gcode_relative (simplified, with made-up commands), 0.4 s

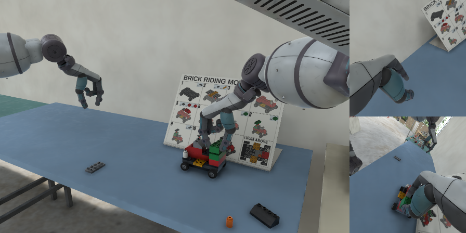R 568 -152 109, 0 0 -100, -3 100 0, 13, tips 23 35 153, 24 81 155, 9 56 78. L 559 403 162, -1 1 -100, -100 10 1, 20, tips 21 -30 153, 23 -86 155, 9 -54 93. Base. Camera -119 -468 447, 79 53 -31, 56 -83 -1

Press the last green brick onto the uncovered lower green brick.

T1 G91 G1 X1.3 Y1.1 Z-3.0 A0.0 B0.0 C0.5 S0.0
T2 G91 G1 X0.0 Y0.0 Z0.0 A0.0 B0.0 C0.0 S19.9
